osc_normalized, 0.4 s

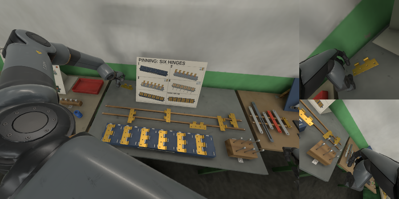R 401 -428 178, 6 -33 -94, 99 17 0, 6, tips 17 30 108, 25 62 109, 6 44 75, -13 41 66. L 575 498 43, 0 6 -100, -97 -24 -2, 17, tips 18 -23 107, 26 -69 109, 6 -44 74, -13 -40 66. Base. Head 26 54. Camera 116 32 675, 53 26 -81, 44 -90 0

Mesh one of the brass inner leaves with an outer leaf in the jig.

[0.000, 0.000, 0.000, 0.000, 0.000, 0.000, 0.87, 0.000, 0.000, 0.000, 0.000, 0.000, 0.000, 0.000, 0.000, 0.000, 0.000, 0.000, 0.000, 0.054, -0.133, -0.118, 0.000, -0.002, -0.024, 0.65, 0.000, 0.000, 0.000, 0.000, 0.000, 0.000, 0.000, 0.000, 0.000, 0.000, 0.000, 0.000, 0.000, 0.000, 0.000, 0.000, 0.000]
